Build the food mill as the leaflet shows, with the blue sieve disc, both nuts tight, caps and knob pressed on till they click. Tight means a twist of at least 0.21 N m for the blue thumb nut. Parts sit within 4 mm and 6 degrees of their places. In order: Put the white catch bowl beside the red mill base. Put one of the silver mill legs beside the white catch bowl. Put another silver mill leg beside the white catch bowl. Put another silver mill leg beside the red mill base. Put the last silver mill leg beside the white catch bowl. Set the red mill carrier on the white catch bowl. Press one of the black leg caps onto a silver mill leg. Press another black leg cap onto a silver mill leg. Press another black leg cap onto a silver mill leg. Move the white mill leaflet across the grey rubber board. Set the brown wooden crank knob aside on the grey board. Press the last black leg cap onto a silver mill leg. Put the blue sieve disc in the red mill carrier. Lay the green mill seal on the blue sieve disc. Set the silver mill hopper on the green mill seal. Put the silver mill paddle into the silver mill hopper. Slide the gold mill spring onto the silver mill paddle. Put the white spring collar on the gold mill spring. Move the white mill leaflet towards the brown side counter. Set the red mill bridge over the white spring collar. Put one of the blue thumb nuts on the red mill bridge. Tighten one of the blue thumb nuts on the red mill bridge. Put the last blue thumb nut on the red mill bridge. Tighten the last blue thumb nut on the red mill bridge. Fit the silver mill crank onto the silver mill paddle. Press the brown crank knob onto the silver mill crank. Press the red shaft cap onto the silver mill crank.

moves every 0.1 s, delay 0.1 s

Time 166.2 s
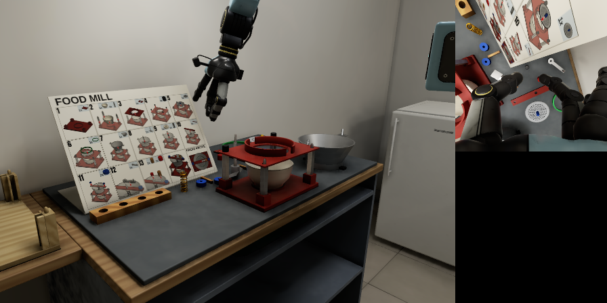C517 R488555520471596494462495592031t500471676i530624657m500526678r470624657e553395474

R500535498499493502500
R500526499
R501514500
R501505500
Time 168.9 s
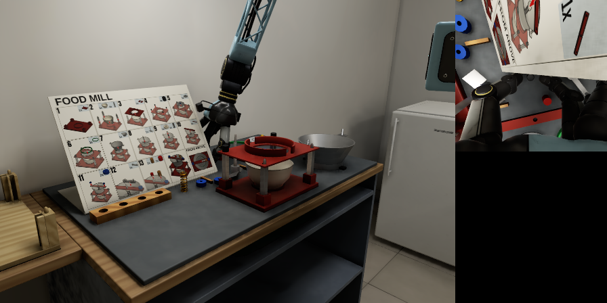C517 R487587519471595488449496586031t500471676i530624657m500526678r470624657e550421490

R501513500e498510503
R500507499e499506502
Re500502501
hold
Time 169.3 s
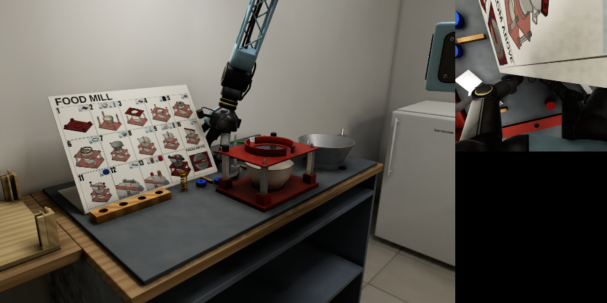C517 R488590519471595488449496586031t500472676i530624657m500526678r470624657e550423491

hold
R500500500t500503500m500496500
R500499501t500505500m500495500
Rm500495500
Rt500505500m500495500
Rt500505500m500495500
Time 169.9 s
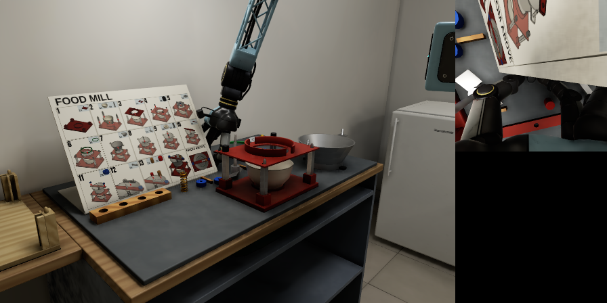C517 R487590519471595488449496586022t500476676i530624657m500522678r470624657e550423491

Rt500505500m500495500
Rt500505500m500495500
Rt500501500m500499500
Rt500503498i500498502m500494497r500498502
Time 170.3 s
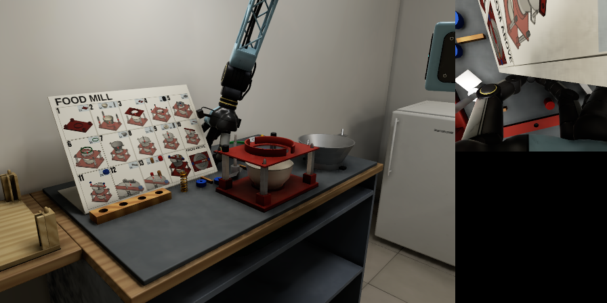C517 R487590519471595488449495586014t500480676i530624657m500518679r470624657e550423491

Rt500506497i500495505m500489495r500493506
Rt500508496i500493506m500486494
Rt500508497i500492506m500488495r500492506
Ri500492506r500492506
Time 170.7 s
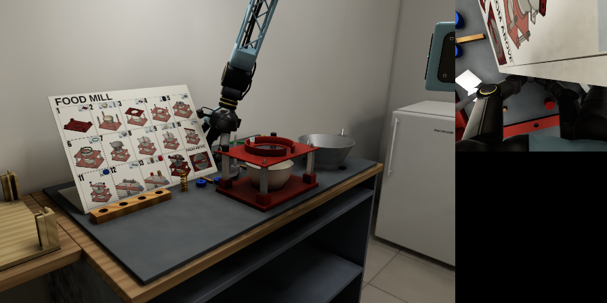C517 R487590519471595488449495586012t500481675i530619662m500516677r470618662e550423491

R500496500i500492506r500492506
R500491500i500492505r500492505
R500481500i500492505r500492505
R500472499i500492505r500492505
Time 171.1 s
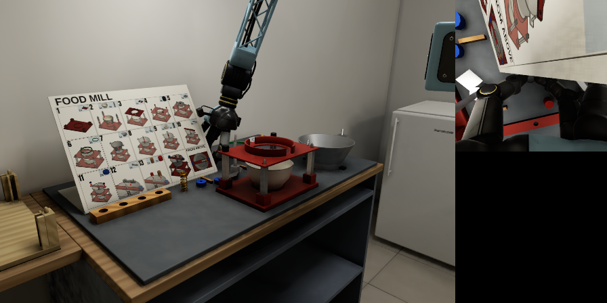C517 R488587519471595488449496586012t500481675i530609669m500516677r470609669e550420490

R501462499i500492505r500492505
R502456499i500492505r500492504
R507453495500501500500
R514454489500502500500
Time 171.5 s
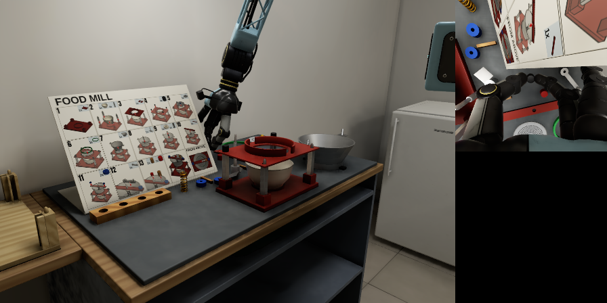C517 R488570519471595489450495586012t500481675i530600674m500516677r470599675e554404483

R523460482500503500500i500499500r500496501
R530469477499505500500
R535480472499506499500
R537488468499506499500i500498500m500488496e523473488
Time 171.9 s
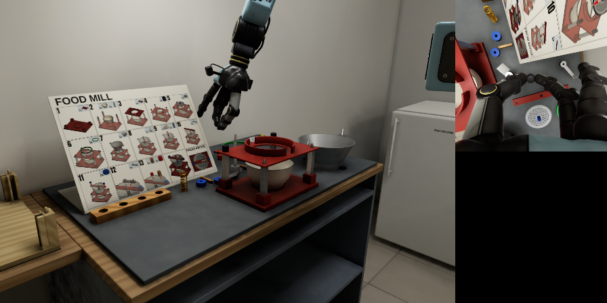C517 R499555510470595491455494589012t500481675i530598675m500516677r470594676e565388476

R536493464499506500500e525478492
R534496461499507500500i500497501e527482496
R531498458499507499500
R527498456499507499500
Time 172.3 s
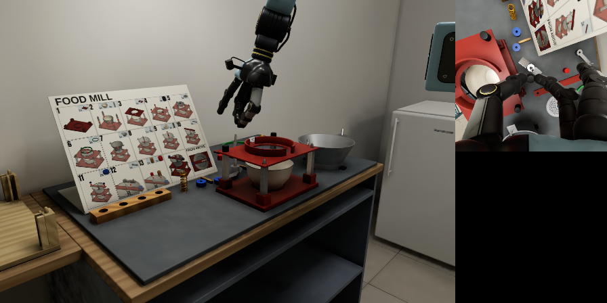C517 R513552497469595493464495593012t500481675i530596676m500516678r470594676e574381474

R521498453499507500500
R516497451499507500500
R512498450499507500500
R507498449499507500500
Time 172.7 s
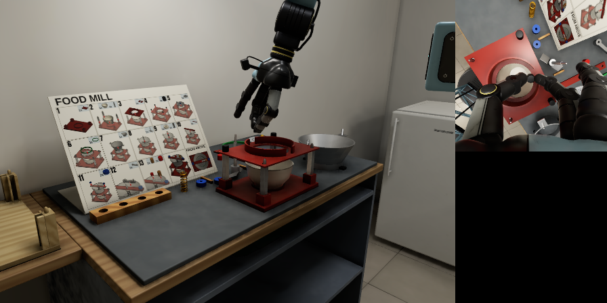C517 R524550475469595497475495597012t500481675i530594676m500516678r470594676e589378478

R503499448499507500500
R500500449499506500500
R497502454499505500500
R497503470499503500500
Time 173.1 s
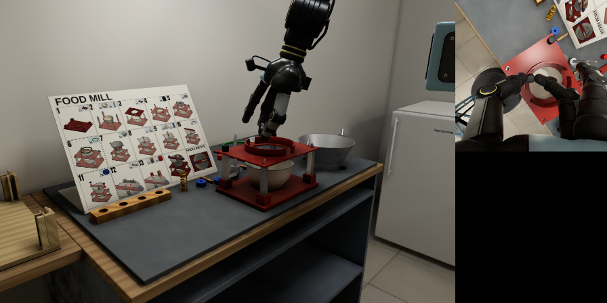C517 R526550453469595500485495599012t500481675i530594676m500516678r470594676e591383483

R498502488
R499500498499500500500
hold
hold
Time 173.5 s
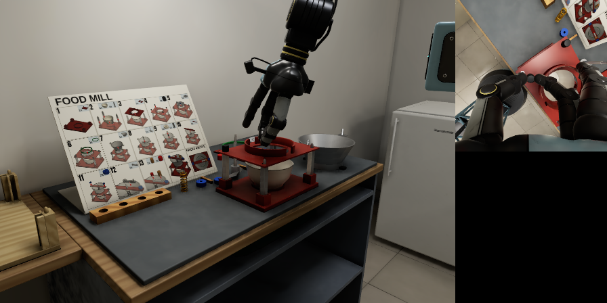C517 R525551447470595500487496599012t500481675i530594676m500516678r470594676e589384484

R500497501
R500493501
R501492498500495500500
R500495497500488500500
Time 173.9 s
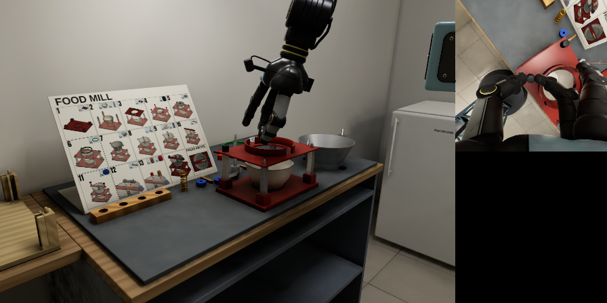C517 R525549448470595500487496599012t500481675i530594676m500516678r470594676e590382482

R500500497500480500500
R499505496500475500500
R499507494500472500500
R499508495500471500500
